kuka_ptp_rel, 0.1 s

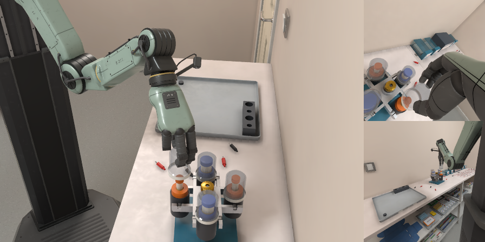R joints -20 29 98 -21 -96 28, 695 165 262, 0 0 -100, 96 -28 0, 43, tips 19 25 149, 31 86 150, 8 86 150, -13 52 67. Torso joints 817. Base. Camera 1317 -233 883, -68 44 -58, 54 84 0

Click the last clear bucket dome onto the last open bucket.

PTP_REL {A1 -0.06, A2 -0.11, A3 0.03, A4 -0.04, A5 0.07, A6 0.07}
GRIP(27.7)
